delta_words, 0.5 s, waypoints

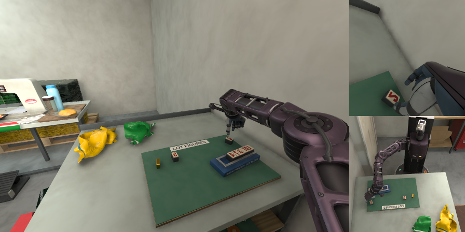R 268 324 557, 0 100 0, 71 0 70, 24, tips 13 14 104, 13 65 105, 6 36 62, -9 34 55, -18 33 50. Base. Camera 406, 0 40 91, 100 0 0

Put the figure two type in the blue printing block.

R down 27 close 5t500503500i500497500m500500500r500500500l500500499 B500500500
